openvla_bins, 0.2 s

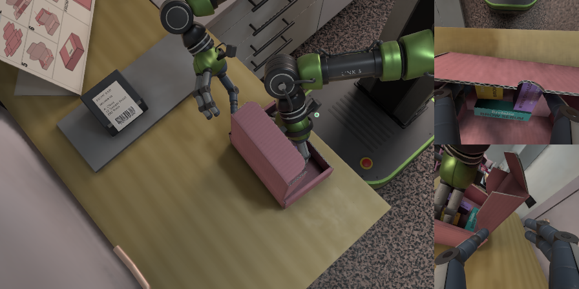R 13 -78 1051, 26 96 -11, -65 9 -75, 60, tips 0 -39 146, 12 38 147, -12 38 147. L 165 0 1135, -5 40 92, 61 74 -29, 119, tips 0 69 146, 12 -67 147, -12 -67 147. Base. Camera 1996, -9 -31 -95

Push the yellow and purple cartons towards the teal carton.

128 128 128 128 128 128 120 128 128 128 128 128 128 128 128 128 129 128 128 128 128 128 241 128 128 128 128 128 128 128 128 128 128 128 128
